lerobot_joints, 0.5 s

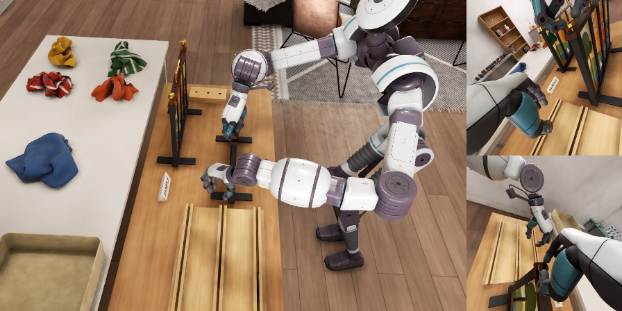R joints 95 9 -57 99 55 -86 22, 693 215 372, 0 0 -100, 62 79 -1, 10, tips 24 36 134, 27 75 136, 9 56 79. L joints 96 69 -72 94 102 -52 -30, 759 383 254, 5 -6 -100, -68 73 -8, 40, tips 21 -28 153, 30 -88 155, 6 -89 155. Torso joints 439. Base. Camera 884 1495 1453, -11 -73 -67, -99 11 4
{"right_j1.pos": 95.5, "right_j2.pos": 9.3, "right_j3.pos": -57.1, "right_j4.pos": 98.5, "right_j5.pos": 55.3, "right_j6.pos": -86.5, "right_j7.pos": 21.9, "right_grip.pos": 8, "right_thumb_x.pos": 24.3, "right_thumb_y.pos": 35.5, "right_thumb_z.pos": 133.8, "right_index_x.pos": 26.9, "right_index_y.pos": 75.3, "right_index_z.pos": 136.1, "right_middle_x.pos": 8.7, "right_middle_y.pos": 55.6, "right_middle_z.pos": 78.8, "left_j1.pos": 96.3, "left_j2.pos": 68.7, "left_j3.pos": -71.8, "left_j4.pos": 94.3, "left_j5.pos": 101.6, "left_j6.pos": -51.5, "left_j7.pos": -29.7, "left_grip.pos": 33, "left_thumb_x.pos": 21.3, "left_thumb_y.pos": -28.2, "left_thumb_z.pos": 153.3, "left_index_x.pos": 30.1, "left_index_y.pos": -87.7, "left_index_z.pos": 154.9, "left_middle_x.pos": 5.6, "left_middle_y.pos": -88.5, "left_middle_z.pos": 154.7, "t1.pos": 439.1, "forward.pos": 0.0, "left.pos": 0.0, "turn_left.pos": 0.0}

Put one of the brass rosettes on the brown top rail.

{"right_j1.pos": 94.8, "right_j2.pos": 9.5, "right_j3.pos": -57.4, "right_j4.pos": 98.6, "right_j5.pos": 54.8, "right_j6.pos": -86.0, "right_j7.pos": 21.8, "right_grip.pos": 0, "right_thumb_x.pos": 25.2, "right_thumb_y.pos": 45.6, "right_thumb_z.pos": 129.5, "right_index_x.pos": 28.4, "right_index_y.pos": 65.7, "right_index_z.pos": 131.6, "right_middle_x.pos": 8.8, "right_middle_y.pos": 54.8, "right_middle_z.pos": 79.4, "left_j1.pos": 96.3, "left_j2.pos": 68.7, "left_j3.pos": -71.8, "left_j4.pos": 94.3, "left_j5.pos": 101.6, "left_j6.pos": -51.5, "left_j7.pos": -29.7, "left_grip.pos": 33, "left_thumb_x.pos": 21.4, "left_thumb_y.pos": -27.9, "left_thumb_z.pos": 153.4, "left_index_x.pos": 30.1, "left_index_y.pos": -87.9, "left_index_z.pos": 154.9, "left_middle_x.pos": 5.6, "left_middle_y.pos": -88.6, "left_middle_z.pos": 154.6, "t1.pos": 439.1, "forward.pos": 0.0, "left.pos": -0.1, "turn_left.pos": 0.0}
